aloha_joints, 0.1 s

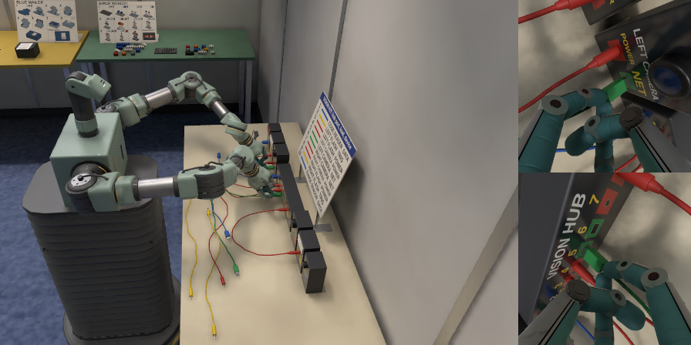R joints 97 7 -111 80 -132 67 67, 659 29 53, 55 10 -83, -84 4 -55, 13, tips 0 29 101, 7 3 144, -7 3 144. L joints 102 34 -119 93 -132 63 62, 658 216 52, 54 3 -84, 83 12 54, 13, tips 0 -28 102, 7 -3 144, -6 -4 144. Torso joints 295. Base. Camera 403 -1234 1127, 12 79 -60, 99 -13 4
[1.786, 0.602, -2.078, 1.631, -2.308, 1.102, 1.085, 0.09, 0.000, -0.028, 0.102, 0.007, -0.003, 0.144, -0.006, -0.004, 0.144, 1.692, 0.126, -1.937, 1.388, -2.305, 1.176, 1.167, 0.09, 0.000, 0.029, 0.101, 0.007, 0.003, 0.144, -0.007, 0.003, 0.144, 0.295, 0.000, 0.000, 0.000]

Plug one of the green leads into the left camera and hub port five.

[1.783, 0.598, -2.075, 1.615, -2.303, 1.096, 1.077, 0.00, 0.000, -0.028, 0.101, -0.005, 0.001, 0.137, 0.003, 0.000, 0.139, 1.690, 0.121, -1.935, 1.369, -2.294, 1.173, 1.150, 0.00, 0.000, 0.028, 0.101, -0.003, 0.000, 0.139, 0.003, -0.001, 0.139, 0.295, 0.000, 0.000, 0.000]
